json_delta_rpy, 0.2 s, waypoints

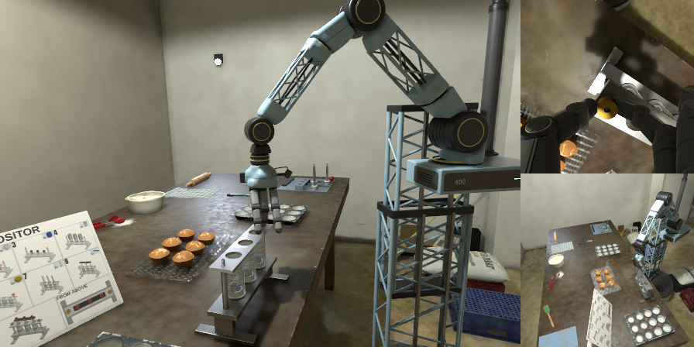R 102 -667 213, 0 0 -100, 100 9 0, 23, tips 0 -24 175, 30 106 172, 0 22 177, -30 109 168. Base. Camera 1129 -757 566, -98 8 -20, 9 100 -3

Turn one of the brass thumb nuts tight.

{"arm": {"position": {"x": 0.2, "y": 0.7, "z": 0.6}, "rotation": {"roll": 0.0, "pitch": 0.0, "yaw": -25.4}, "grip": 0.05, "thumb": {"thumb_x": 0.0, "thumb_y": 18.6, "thumb_z": -7.4}, "index": {"index_x": 0.0, "index_y": 3.4, "index_z": -2.5}, "middle": {"middle_x": 0.0, "middle_y": -29.7, "middle_z": -13.3}, "ring": {"ring_x": 0.0, "ring_y": -7.8, "ring_z": 4.9}}}
